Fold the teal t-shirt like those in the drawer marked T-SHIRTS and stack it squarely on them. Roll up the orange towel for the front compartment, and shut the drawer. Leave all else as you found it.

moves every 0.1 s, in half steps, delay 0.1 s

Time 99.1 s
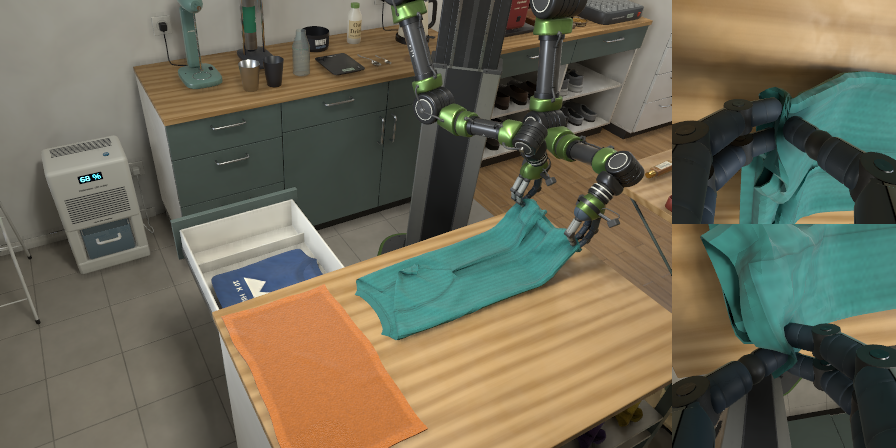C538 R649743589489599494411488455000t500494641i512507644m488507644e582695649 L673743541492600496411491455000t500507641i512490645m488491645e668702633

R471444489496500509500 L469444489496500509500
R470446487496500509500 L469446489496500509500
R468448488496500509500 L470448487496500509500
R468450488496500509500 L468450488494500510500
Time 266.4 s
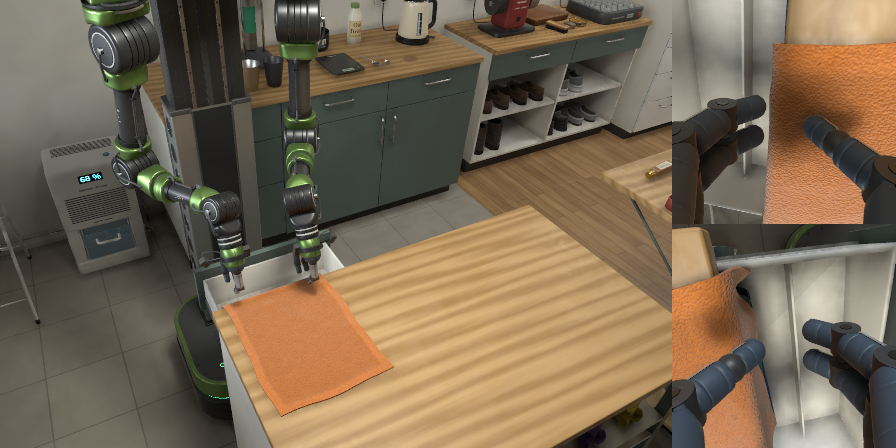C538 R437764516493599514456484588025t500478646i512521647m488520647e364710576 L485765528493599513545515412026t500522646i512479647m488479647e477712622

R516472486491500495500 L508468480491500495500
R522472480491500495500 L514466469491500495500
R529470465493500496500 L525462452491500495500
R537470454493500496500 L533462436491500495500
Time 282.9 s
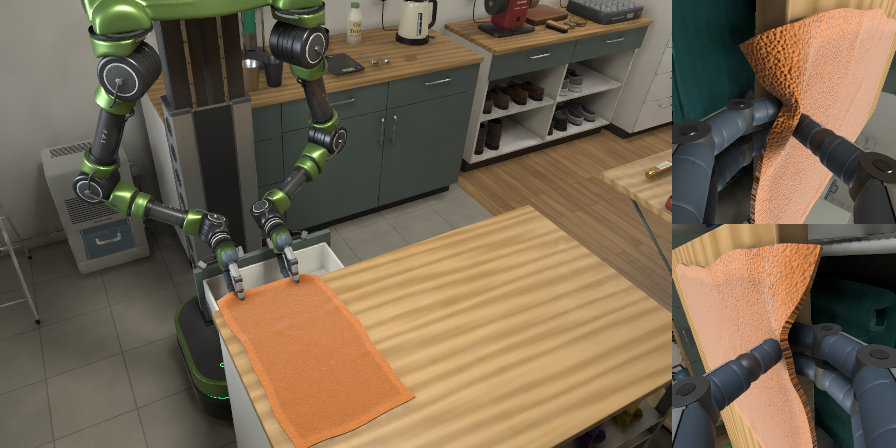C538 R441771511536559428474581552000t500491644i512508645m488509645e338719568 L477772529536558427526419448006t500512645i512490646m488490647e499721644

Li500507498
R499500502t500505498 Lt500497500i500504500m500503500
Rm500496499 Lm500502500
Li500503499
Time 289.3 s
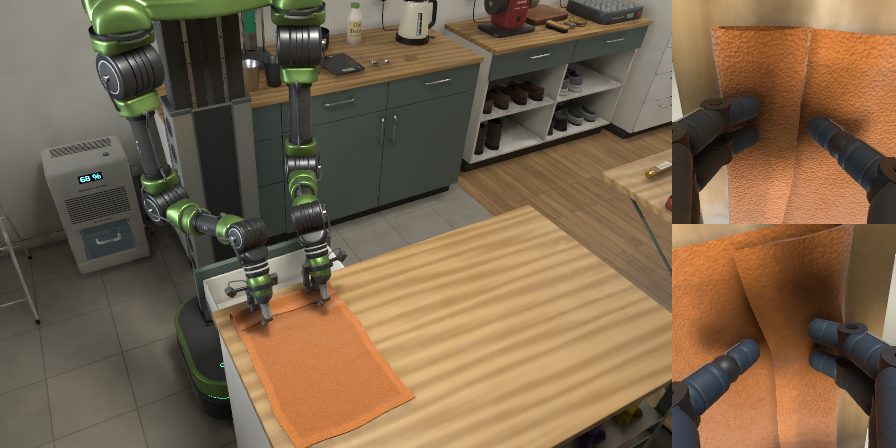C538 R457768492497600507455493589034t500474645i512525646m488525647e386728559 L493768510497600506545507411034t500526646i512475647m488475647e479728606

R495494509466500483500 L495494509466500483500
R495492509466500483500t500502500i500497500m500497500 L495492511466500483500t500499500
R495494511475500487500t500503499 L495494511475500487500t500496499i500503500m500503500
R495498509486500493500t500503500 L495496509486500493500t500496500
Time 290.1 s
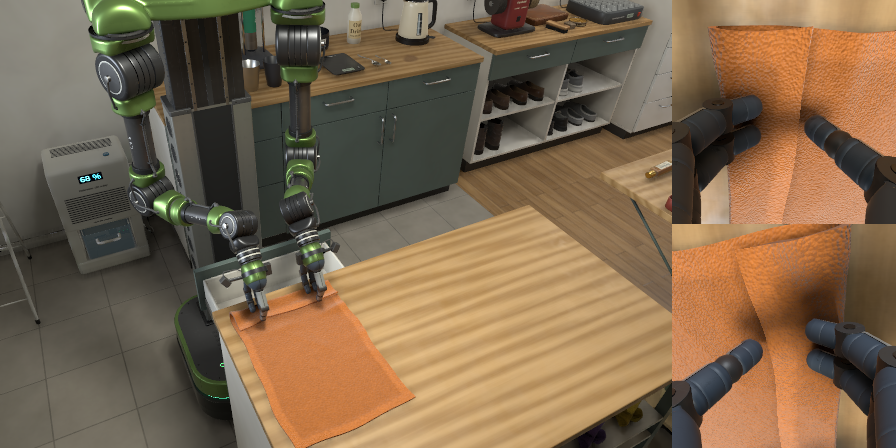C538 R456767493509598482456520587028t500477645i512522646m488522646e374728568 L492767511510598481544479413028t500522645i512477646m488477646e478728623

R495500509496500498500t500501501i500498501m500498501 L495500509496500500500t500498501i500502501m500502501
R496500507t500504500i500496500m500496500 L496500507t500496501i500504501m500504501
R498500504507500504500t500504500i500496500m500496500 L498500504507500504500
R499502502516500508500t500502499i500498499m500498499 L499500502516500508500t500499500i500501500m500501500
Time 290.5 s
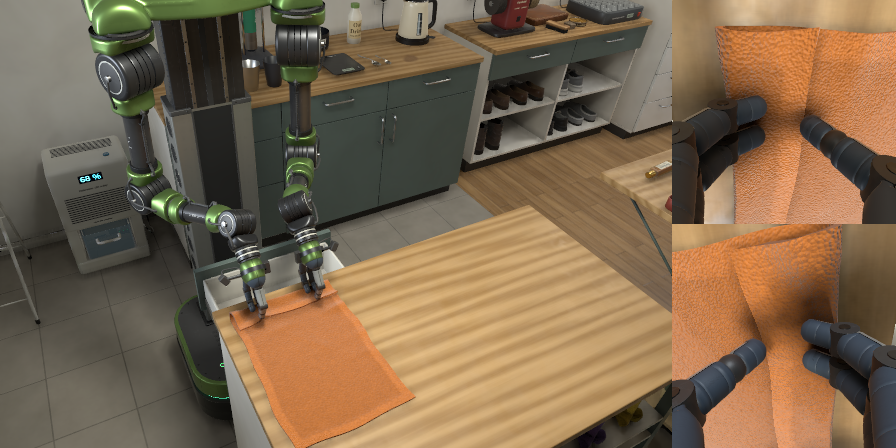C538 R456767495510597480456523587023t500480645i512519646m488519647e372728570 L491767513510597479544477413022t500519646i512480647m488480647e478728625

R501502498523500512500t500505498i500496499m500496499 L501502498523500512500t500495498i500504499m500504499
R501504498527500514500t500500501i500500501m500500501 L501504498527500514500t500498500i500503500m500503500
R501502498528500515500t500502500i500498500m500498500 L501504498528500515500t500497499i500502499m500502499
R500502500527500514500t500505499i500496499m500496499 L501502498527500514500t500495499i500504499m500504499
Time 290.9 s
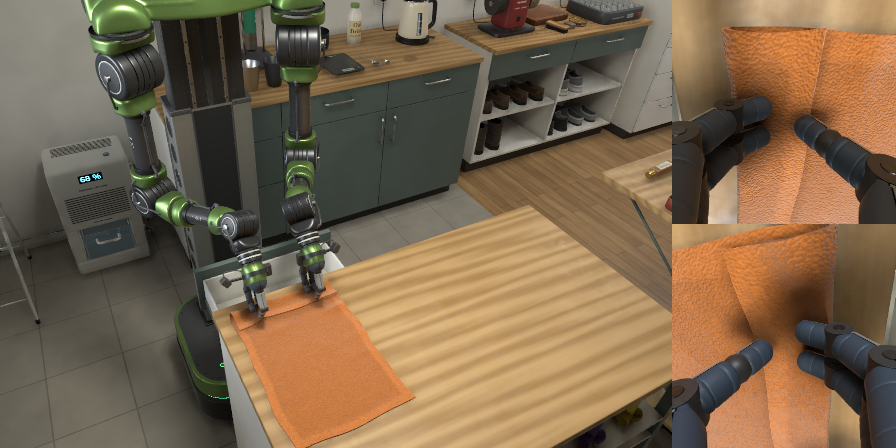C538 R456768495505599491455511589015t500484644i512516646m488516646e377728566 L491768513505599490545489411014t500515645i512484646m488484646e478728619

R500500500520500510500t500508497i500494498m500494498 L500500500520500510500t500499500i500501500m500501500
Lt500497499i500503500m500503500
Rt500504499i500496499m500496499 Lt500495498i500505499m500505499
Rt500502500 Lt500496499i500504499m500504499
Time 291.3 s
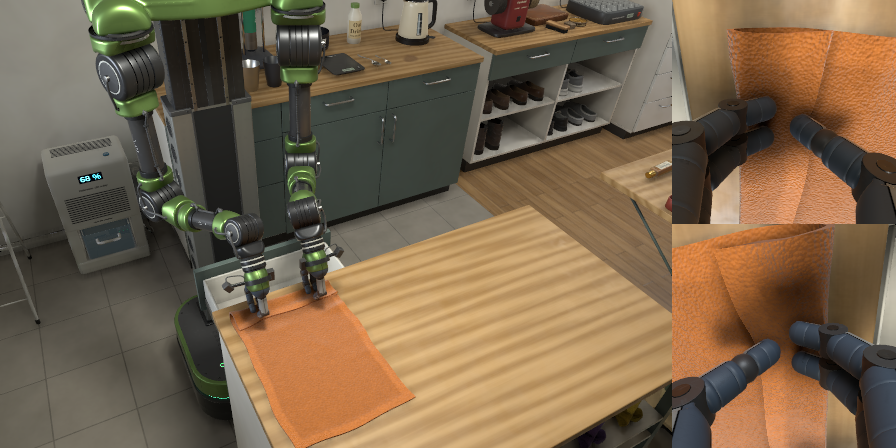C538 R456768495498600503455497589005t500490643i512511645m488511645e382728562 L492768513498600502545503411009t500513645i512486646m488486646e478729612

Rt500502500i500498500m500498500 Lt500498500i500502500m500502500
Rt500501500 Lt500501501
R499500502t500499501i500501501m500500501 Li500499501
Rt500497502m500501501
R499498502504500502500i500502501m500502501 L499498502504500502500t500501500m500499500
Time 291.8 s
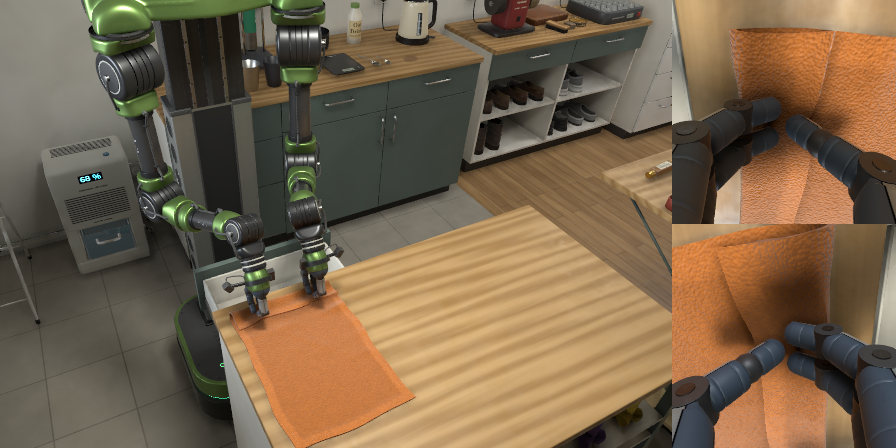C538 R456768495498600503455496589001t500491643i512509645m488509645e383728562 L491768513498600503545503411003t500510644i512489646m488490646e478728611

R499496502509500505500t500496501i500503501m500503501 L500496500509500505500t500503501i500498500m500497500
R500494500514500507500t500493501i500506501m500506501 L500494500514500507500t500507501i500495500m500495500
R500494500518500509500t500493501i500506501m500506501 L500494500519500507500t500507501i500494500m500494500
R500494500520500510500t500494501i500506501m500506501 L500494500520500510500t500506501i500495501m500495501
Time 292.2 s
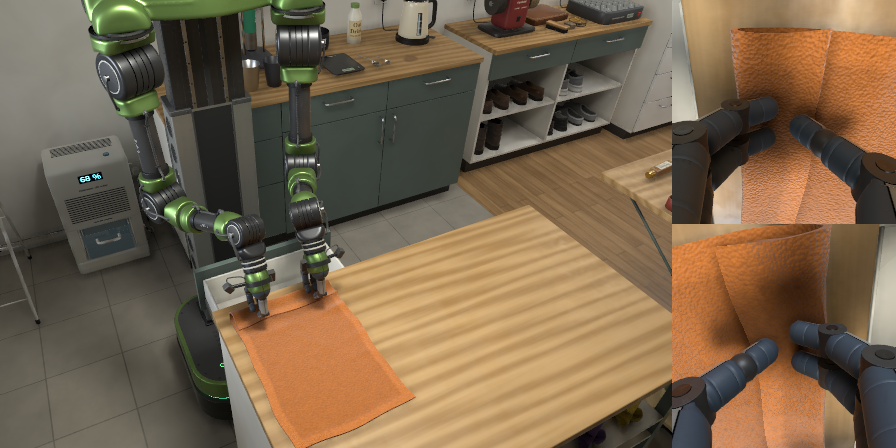C538 R456768495496600509455490589010t500486645i512513646m488513646e384728560 L491768513495600508545509411011t500514645i512486646m488486646e478728609

R499494502521500511500 L499496502521500511500
Rt500495500i500505500m500505500 L498496504t500505500i500495500m500495500
R497496505505500503500 L497496505505502503500i500496500m500496500
R495498509495500497500t500494500i500506500m500506500 L495498509496500498500t500506500i500494500m500494500
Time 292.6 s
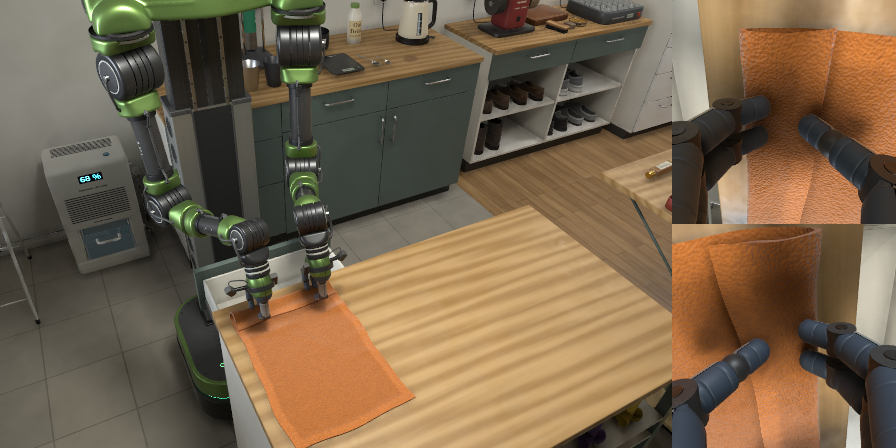C538 R455767495490598519456479587021t500480645i512519646m488519647e389728556 L491767513490598518544521413021t500520645i512481647m488481646e479728602

R495498511489500495500i500504500 L495498511491500495500
R494498512488500494500t500494500i500506500m500506500 L494498512488500494500t500506500i500494500m500494500
R495500511488500494500 L494498512488500494500
R495502511488500494500t500494500i500506500m500506500 L494502512488500494500t500506500i500494500m500494500
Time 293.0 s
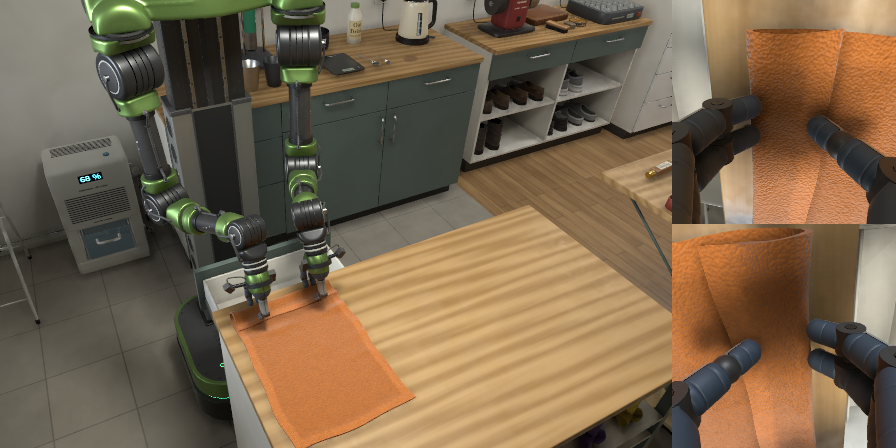C538 R455767497493599514456484588033t500474645i512525646m488525647e387728558 L491767514493599514544515412033t500526645i512475647m488475647e479728605

R495502511488500494500 L495502511488500494500
R495502511484500492500t500496500i500504500m500504500 L495504511484500492500t500504500i500496500m500496500
R495506511479500489500 L495506509477500488500
R495508511473500486500t500497500i500503500m500503500 L495508509472500485500t500503500i500497500m500497500
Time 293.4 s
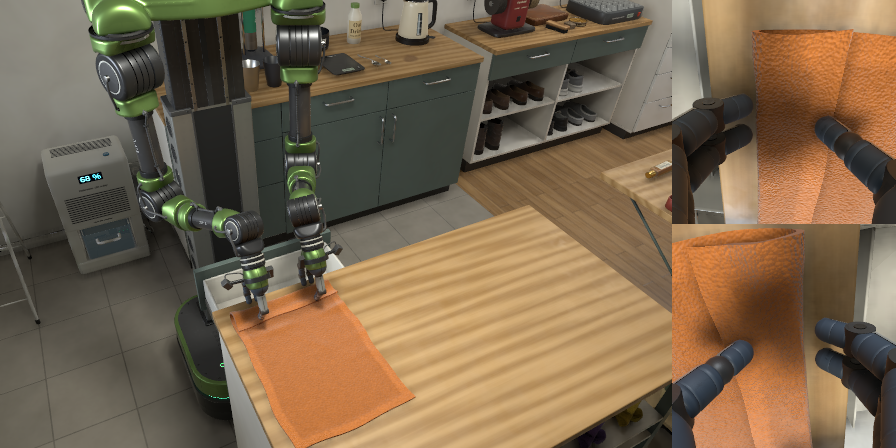C538 R454767498497600506455493589043t500469645i512530647m488530647e382728562 L490768516497600506545506411043t500531645i512470647m488470647e478729612

R495510509468500484500i500502500m500502500 L495510509468500484500t500502500m500498500
R496506507472500485500t500502500i500498500m500498500 L496506507472500485500t500499500i500501500m500501500
R498504504480500490500t500506499i500495499m500494499 L498504504480500490500
R501500498489500495500t500500501i500499500m500499500 L500500500489500495500t500499500i500501500m500501500
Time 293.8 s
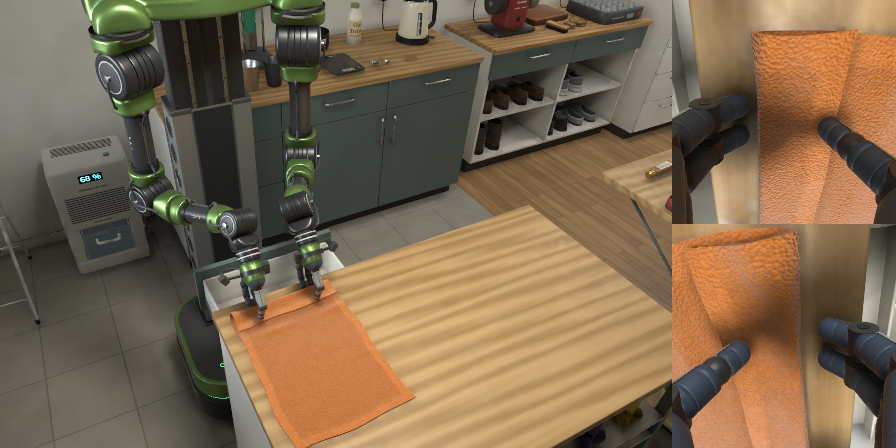C538 R454769499505599490455512589045t500469645i512531647m488530647e374728568 L490769517506599489545488411046t500532645i512469647m488469647e478728623

R503500495493500496500t500503500i500497500m500497500 L503500495495500497500t500496499i500504499m500503499
R503500495t500502501m500497501 L503500495495500497500t500492499i500506499m500506499
R503500495495500497500t500502500i500499500m500498500 L503500495t500491498i500507499m500507499
R503500495t500505499i500496499m500496499 L503500495495500497500t500494499
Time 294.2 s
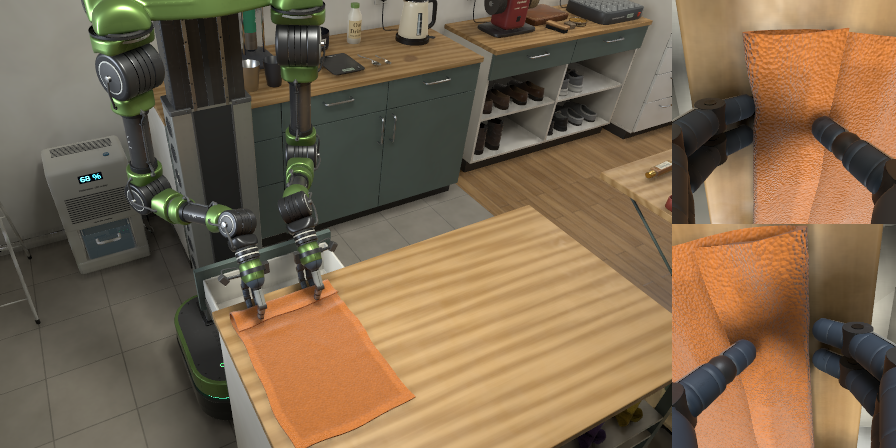C538 R454769498507599486456516588038t500472645i512527646m488527647e372728570 L490769516508599485544483412036t500526645i512473646m488473646e478728625

R503500495496500498500t500509498i500493499m500493498 L503498495t500494499i500506499m500506499
R503500495496500498500i500493499 L503498495496500498500t500495499i500506499m500505499
R503498495495500497500t500507498i500494499m500494499 L503498495496500498500t500495499m500505499
R503498495t500505499i500495500m500495500 L503498495496500498500t500496500i500504500m500504500
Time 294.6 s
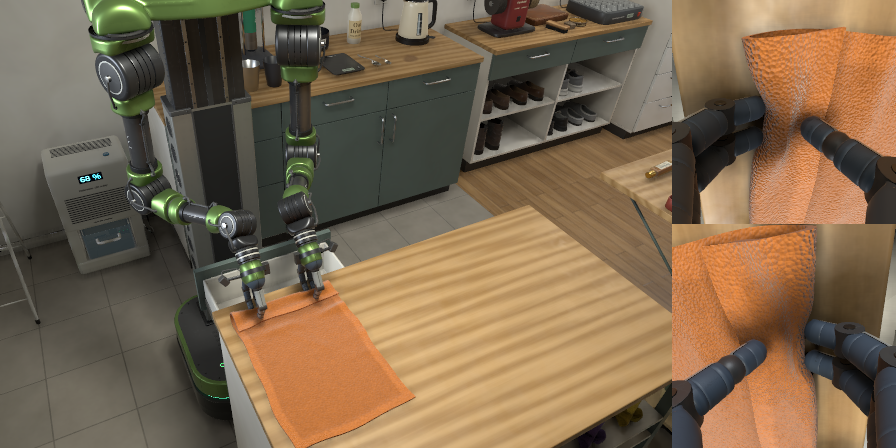C538 R455769496508598483456518588024t500480644i512522645m488521645e372728569 L491769514509598483544481412023t500519643i512480645m488479645e478728625

R502498496496500498500t500504499i500496499 L502498496495500497500t500497500i500504500m500504500
R502498496496500498500t500503500i500496500m500496500 L502498496t500497500m500504500
R501498498496500498500t500503500i500496500m500496500 L501500498496500498500t500497500i500504500m500504500
R501498498496500498500t500503500 L500500500496500498500t500497500m500504500
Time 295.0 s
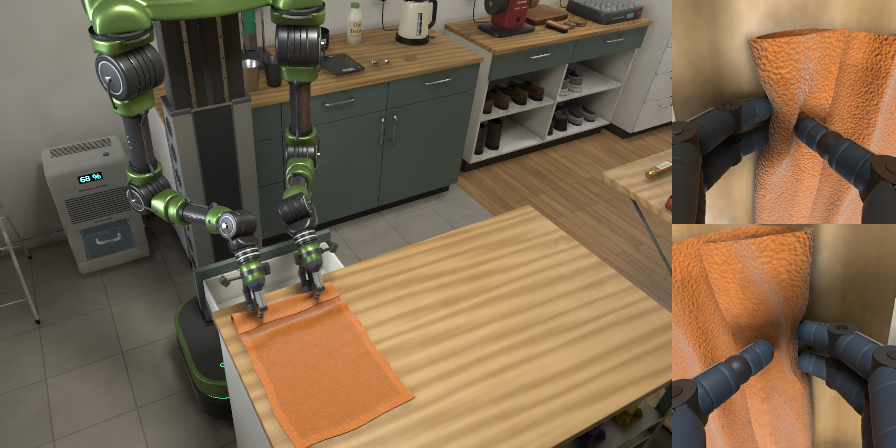C538 R455769495509598481456521587015t500485643i512517645m488516645e372728570 L491769513510598481544478413015t500516643i512484645m488484645e478728625

Rt500503499i500497499m500497499 L500498500t500497499i500504499
Rt500503499i500496499m500496499 Lt500496499i500504499m500503499
R499498502t500503500 Lm500503499
L499498502
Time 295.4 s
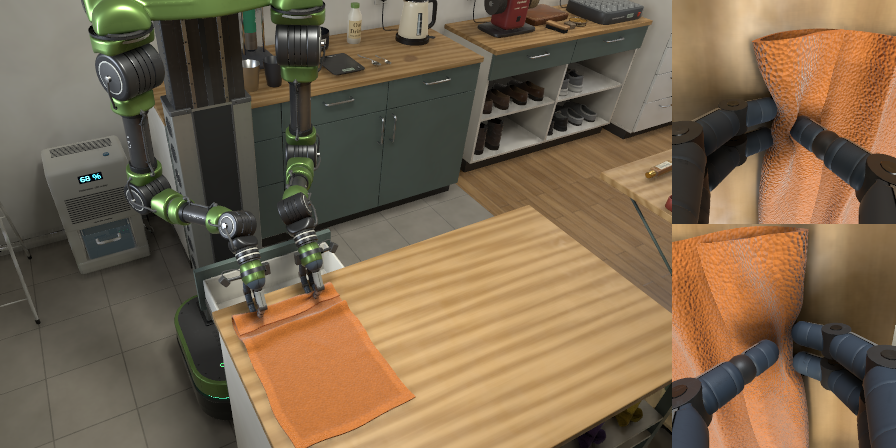C538 R455769495510598480456522587007t500488642i512513644m488512645e371728570 L491769513510597479544477413008t500512643i512487645m488487645e478728626

Rt500502500m500498500 Lt500498500i500502500m500503500
Rt500502500i500498500m500498500 Li500502500
Lt500498500
Rt500502500i500498500m500498500 Lt500497499i500503499m500503499
Ri500498500m500498500 Lm500504499
Rt500502499i500498500
R498498504t500503499i500498500m500498500 L498498504
Ri500498500m500498500
hold
Ri500497499m500497499
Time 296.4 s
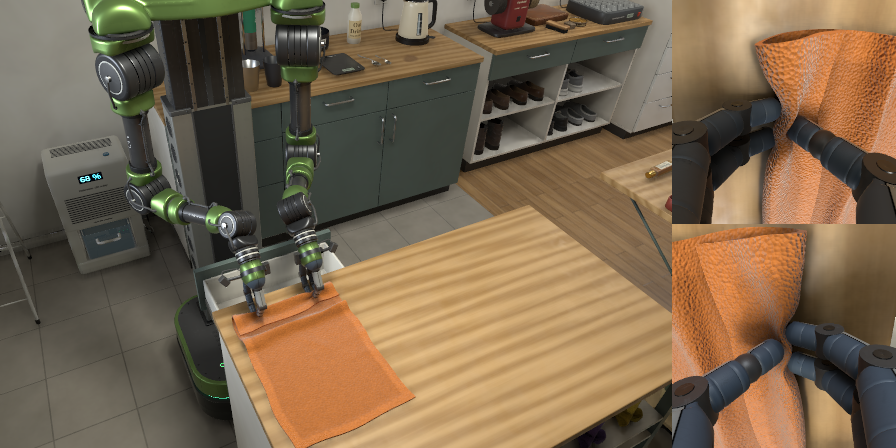C538 R455769495510598480456522587001t500491643i512510645m488509645e371728570 L491769513510597479544477413004t500510643i512489645m488488645e478728626

Rt500503499
hold
R499498502502500501500 L499498502502500501500
R498496504512500506500 L500496500512500506500
R498492504523500512500 L500492500523500512500
R498490504532500516500 L501490498532500516500
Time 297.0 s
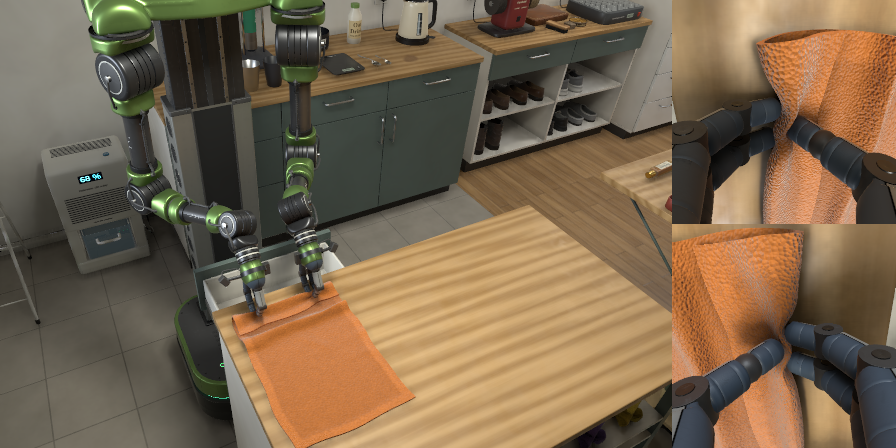C538 R455768496508598484456518588001t500491643i512509645m488509645e372728569 L491769514509598483544481412004t500510643i512489645m488488645e478728625

R498490504536500518500 L501488498537500519500
R498490504537500519500 L501490498539500520500
R498490504539500520500 L500490500539500520500
R499492502541500521500 L500492500539500520500
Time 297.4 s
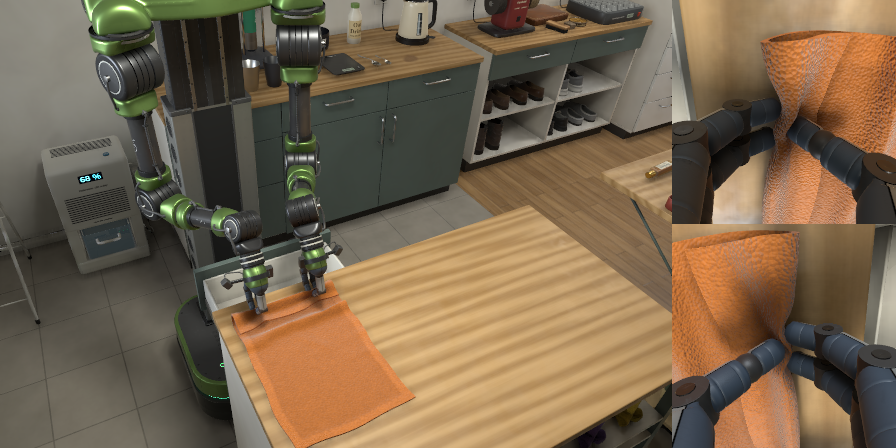C538 R455767496498600504455496589000t500492643i512509645m488509645e380729564 L491767513498600504545504411004t500510642i512489645m488488645e478729613

R500494500541500521500 L500494500541500521500
R500496500543500522500 L500496500543500522500
R501496498544500520500 L501496498543502522500t500498500
R501496498544500520500 L501496498543502522500
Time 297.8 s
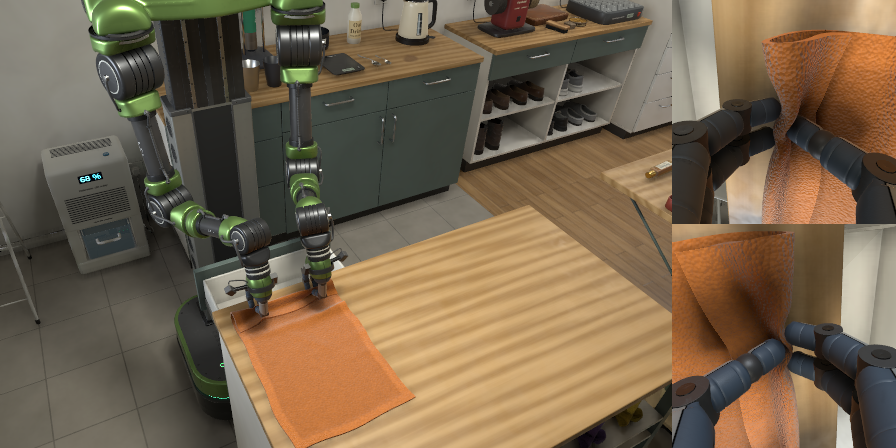C538 R454766497486595527458469585000t500492643i512509645m488509645e391727554 L491767514486595527543530415004t500510642i512489645m488488645e480727599

R501498498543500522500 L501498498543500522500
R501498498543500522500 L501500498541500521500t500497500i500503500m500504499
R501500498541500521500 L501500498541500521500
R502500496541500521500 L502500496541500521500t500497499
